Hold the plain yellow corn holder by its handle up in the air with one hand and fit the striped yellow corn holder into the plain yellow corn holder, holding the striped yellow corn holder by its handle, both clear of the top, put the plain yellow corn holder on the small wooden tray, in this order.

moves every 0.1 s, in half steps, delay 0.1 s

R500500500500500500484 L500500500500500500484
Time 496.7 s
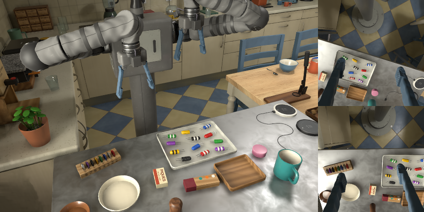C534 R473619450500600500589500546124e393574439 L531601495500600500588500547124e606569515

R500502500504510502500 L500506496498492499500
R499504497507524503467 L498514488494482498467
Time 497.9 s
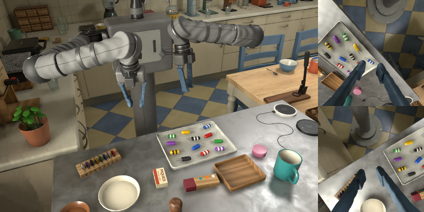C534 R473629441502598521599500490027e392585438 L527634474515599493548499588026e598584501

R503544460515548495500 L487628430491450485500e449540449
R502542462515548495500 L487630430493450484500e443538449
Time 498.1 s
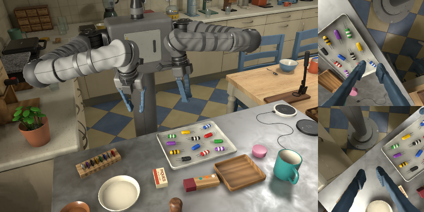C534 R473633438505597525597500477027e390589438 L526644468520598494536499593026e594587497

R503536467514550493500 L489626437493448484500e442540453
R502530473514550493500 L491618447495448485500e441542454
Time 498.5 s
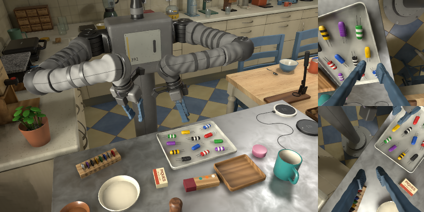C534 R474638433516594530588500452027e387597439 L525663459529596499509499600026e585593489

R502510490512540492500 L499546487497466490500e467514480
hold
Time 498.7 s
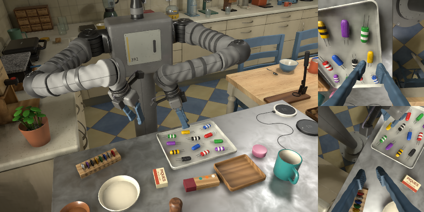C534 R474640432522593531581500441027e385601440 L524669457533595502496499600026e581595486

L501510498
hold
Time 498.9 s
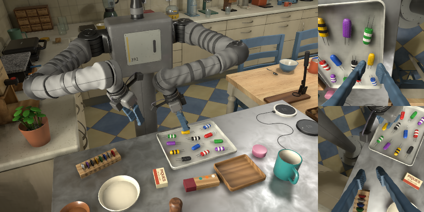C534 R474640432526592531576501435027e383604441 L524670457534594503491500600026e579596484

hold
hold
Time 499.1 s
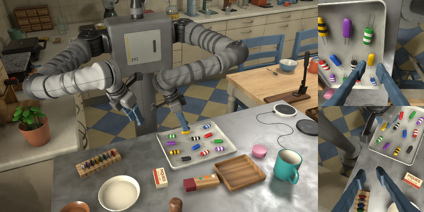C534 R474640432526592531576500435027e383604441 L524671457534594503490500600026e579596484

L503510499500498500500
L503520499
L503530499
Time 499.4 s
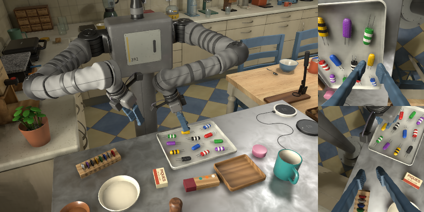C534 R474640432526592531576500435027e383604441 L524671457534594503490500600026e579596485

L503532499
L501530498
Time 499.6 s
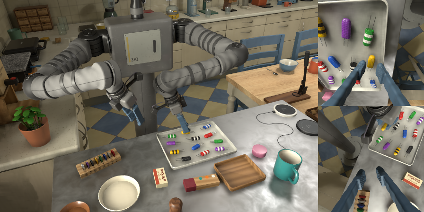C534 R474640432526592531576500435027e383604441 L525674456534594504490500599026e579597485

L501526498
L500518500
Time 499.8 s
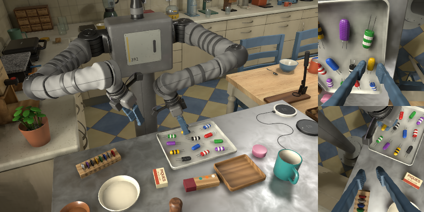C534 R474640432526592531576500435027e383604441 L525676456534594504489500599026e579599485

L500512500
hold
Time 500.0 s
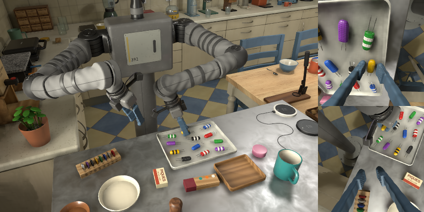C534 R474640432526592531576500435027e383604441 L525677456534594504489500599026e579600485

hold
hold
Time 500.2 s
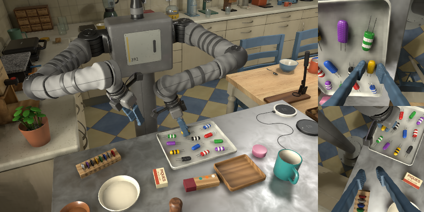C534 R474640432526592531576500435027e383604441 L525678456534594504489500599026e579601485

L500500500500500500474
hold
hold
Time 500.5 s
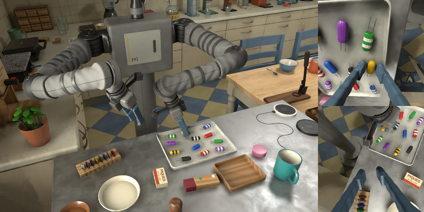C534 R474640432526592531576500435027e383604441 L525678456534594504489500599026e579601485

hold
hold
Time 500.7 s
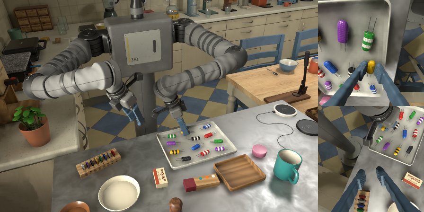C534 R474640432526592531576500435027e383604441 L525678456534594504489500599017e579601485

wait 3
R510506497502510496500 L500490500
R523514496504520495500 L500480500
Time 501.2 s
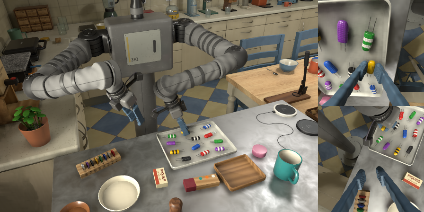C534 R474640432526592531576500435027e383604441 L525678456534594504489500599017e579601485

R549528492507534492500e516554504 L500462500
R574542489511542489500 L500448500500502500500
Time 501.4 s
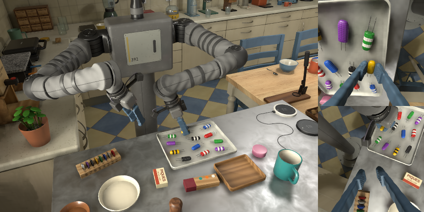C534 R475641431528591531574500432027e383605441 L525677456534594504490500599017e579600485

R597560485510548487500 L493428497500514500500
R613574483510550485500 L483414493500528500500
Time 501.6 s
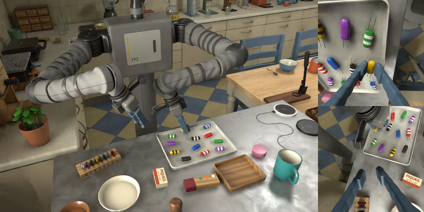C534 R480643431533590530567500425027e385610441 L525673456534594503490500599017e579597485

R620582482509550484500 L466406484500540500500e479428487
R620588480507550483500 L450406480501546498500e466428484
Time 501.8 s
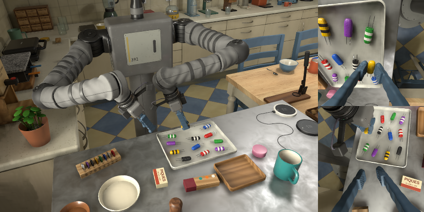C534 R488648429540588528556501417027e388617442 L524667456534594501495500600017e579593484

R609590482507552483500 L443420477503548499500
R590588485505552483500 L443434477501550498500
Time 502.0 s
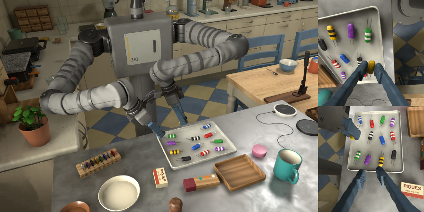C534 R499657427548585523542501409027e395627444 L520658454534594496510500599017e575584482

R563574489503546482500 L454456481500550500500
R538556492502540484500 L467472485500548500500
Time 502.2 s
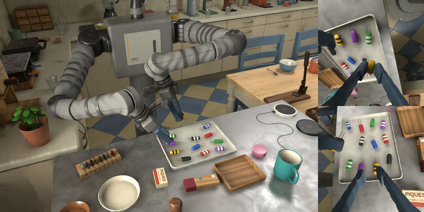C534 R505662427552583519533501405027e397631445 L516654453534594493520500598017e573582482

R519532495500526489500 L480486492499534502500
hold
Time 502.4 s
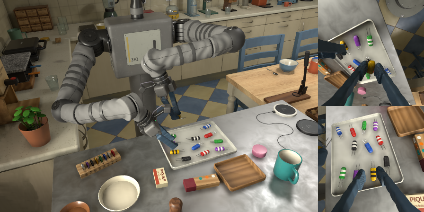C534 R509667426558580514522501402027e397637448 L513651451533594489533500594017e571579481

R503506499499506497500
L498500499500502500500
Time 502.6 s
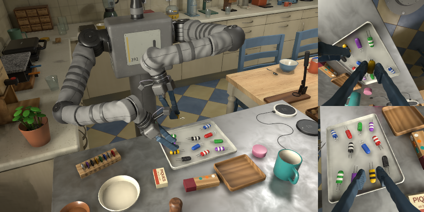C534 R510669425560579510516501401027e396640450 L512651451531594486540500592017e571578481

L500500500
R500500500
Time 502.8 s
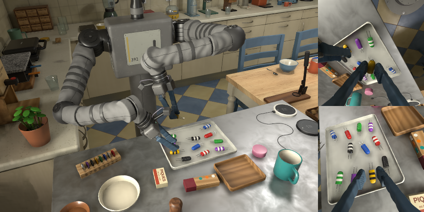C534 R510669426561579510515500401027e396640450 L512651451531594486541500591017e572578481

R500502500e503508503
R502510501
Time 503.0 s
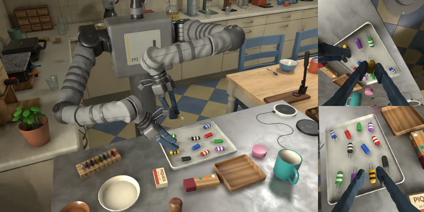C534 R510669426561579509515500401027e396640450 L512651451531594486541500591017e571578481

R502522501
R503530499
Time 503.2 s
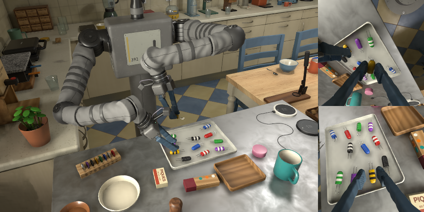C534 R510670426561579509515500401027e396641451 L512651451531594486541500591017e571578481

R502536501
R502534501
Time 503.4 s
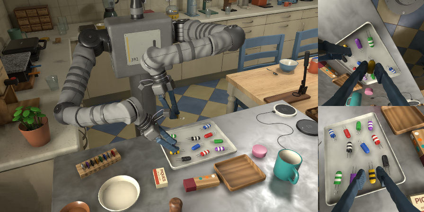C534 R510672425561579509515500401027e397642452 L512651451531594486541500591017e571578481

R500528500
R501520498
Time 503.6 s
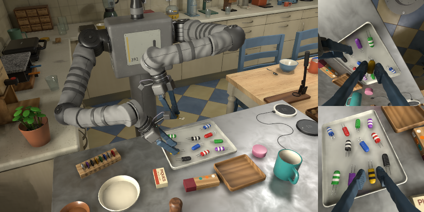C534 R510674426561579510515500401027e397643452 L512651451531594486541500591017e571578481

hold
R500508500
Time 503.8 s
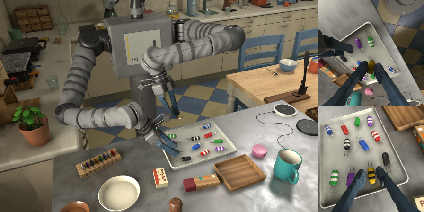C534 R510676425561579510515500401027e397644453 L512651451531594486541500591017e571578481

hold
R499502502500500500473
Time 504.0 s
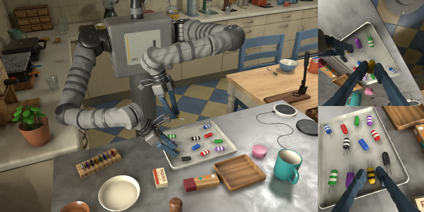C534 R510677425561579509515500401027e397644453 L512651451531594486541500591017e571578481

hold
hold
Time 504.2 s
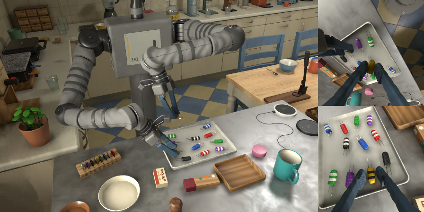C534 R510677425561579509515500401027e397644453 L512651451531594486541500591017e571578481

hold
hold
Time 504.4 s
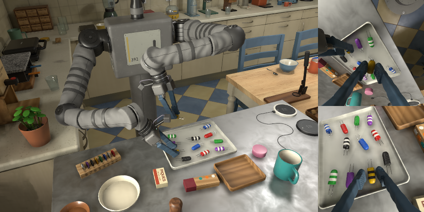C534 R510677426561579509515500401022e396644453 L512651451531594486541500591017e571578481

hold
hold
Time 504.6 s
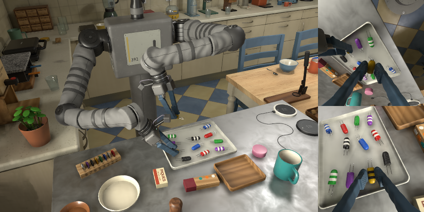C534 R510677426561579509515500401017e396644453 L512651451531594486541500591017e571578481

hold
R500490500 L498500499500510500500
R500478500 L499500497500522500500
R500462500 L499500497500534500500
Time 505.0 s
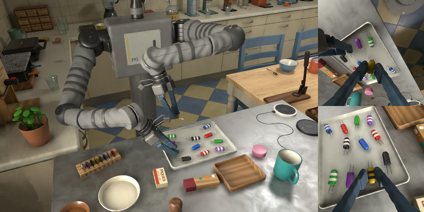C534 R510677426561579509515500401017e396644453 L512651451531594486542500591017e571578481

R500452500 L499500497500544500500
R500450500500494500500 L498500499500548500500e524498514
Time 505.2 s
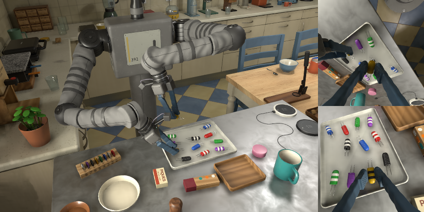C534 R510675426561579509515500401017e396643452 L512651450530594483548500587017e572578482

R500456500500486500500 L498500499500552500500e526500515
R498460499500472500500 L498498499500552500500
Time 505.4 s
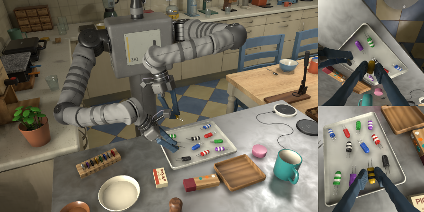C534 R510671426561579509516500401017e396641451 L512651450528594480559500581017e574577483

R496460498500460500500 L499500497500552500500
R492460499500452500500 L499498497500552500500
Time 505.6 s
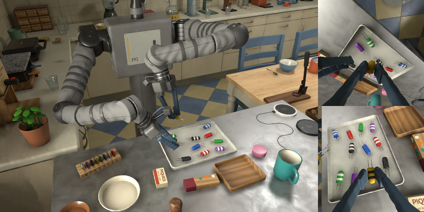C534 R510668426560579513521500402017e397639449 L511651450525594476570500572017e576577484

R490458498502448501500 L498500499500552500500
R487460495502448501500 L498500499500554500500
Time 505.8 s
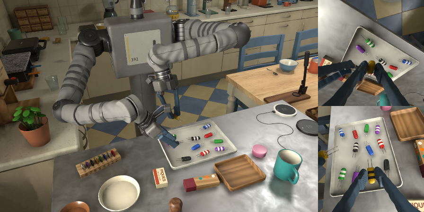C534 R510665426558579520533500405017e399635447 L511651450521594473579500561017e578577485

R485460494500446500500 L498500499500554500500
R483460493500446500500e539440468 L498500499502552501500
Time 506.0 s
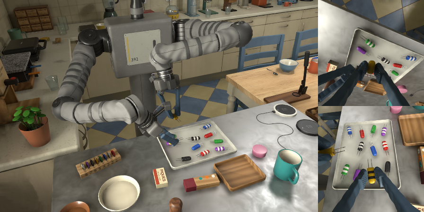C534 R509662425555579528545500411017e401630444 L511650450517594470587500549017e581576487

R483460495500446500500 L498500499502552501500
R481462494500448500500 L497500501500552500500e535510525
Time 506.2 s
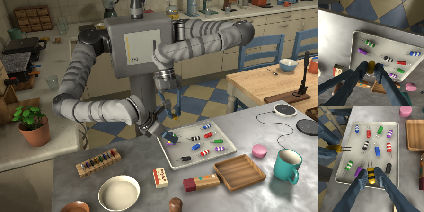C534 R508659425550579536558500418017e404625441 L511650450513594468593500536017e583576489

R480462496500448500500 L498500499499552502500
R480466503500448500500 L497500501499552502500
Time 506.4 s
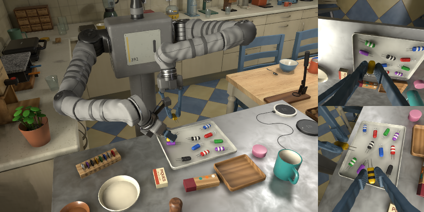C534 R506656424545579543569500427017e407621439 L511650450508594467597500523017e586576491

R482470508500446500500 L498500499500552500500
R488478514500446500500 L497500501500552500500
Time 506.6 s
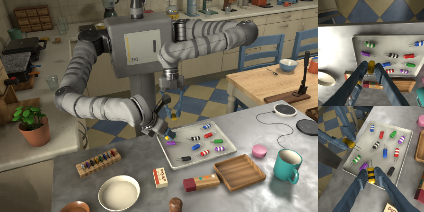C534 R505653424539579548578500438017e410616437 L511651450503594466600500509017e589578493

R492484519499448502500 L497500501500552500500
R498492516499456502500 L497500501500548500500
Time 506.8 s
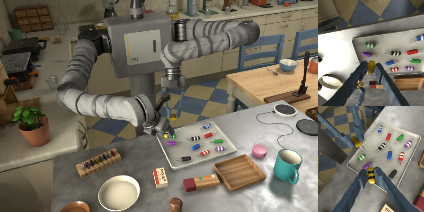C534 R503651425532578553586500449017e414611436 L510651450498594466600500495017e591578495

R499496513499466502500 L498500499500540500500
L498500499500526500500
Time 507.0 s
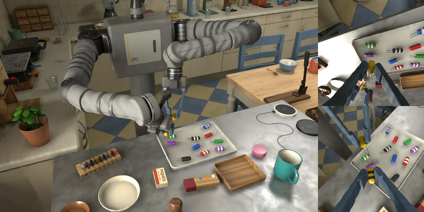C534 R503650427524579557592500461017e418607435 L510651450494594466598500481017e593578497

R498498504500490500500
hold
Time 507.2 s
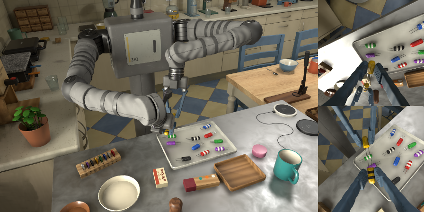C534 R503650427519579559595500468017e421605435 L510651450491594467596500472017e595578498

hold
hold
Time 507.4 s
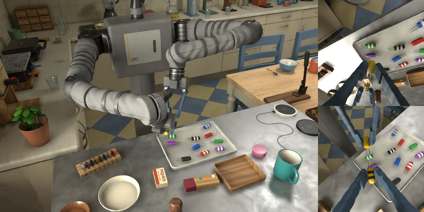C534 R503650427519579559595500470017e421604435 L510651450490594467596500470017e595578498

R500502504501498498500
R501502509500496496500
R503502519500496494500
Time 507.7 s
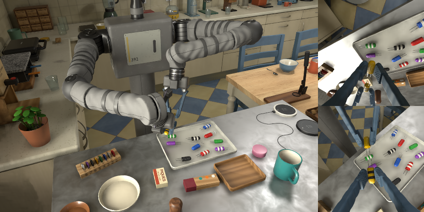C534 R503650428519579559595500470017e421604435 L510651450490594467596500470017e595578498

R507500526
R509500532
